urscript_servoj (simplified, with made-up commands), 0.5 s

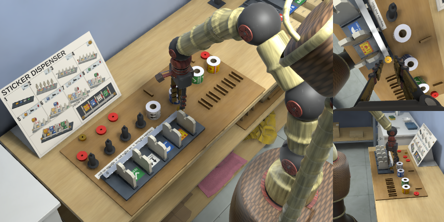R joints 12 11 35 95 0 38 107, 549 -108 107, 0 0 -100, 88 -48 0, 34. Torso joints 249. Base. Camera -102 821 1492, 38 -49 -79, -80 -60 -1
servoj([0.2053, 0.1950, 0.6117, 1.6609, -0.0041, 0.6669, 1.8715])
rq_move(189)
set_torso([0.249])
set_base([0.000, 0.000, 0.0000])

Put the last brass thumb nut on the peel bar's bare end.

servoj([0.0468, 0.2670, 0.5398, 1.5377, -0.0034, 0.7911, 1.7662])
rq_move(173)
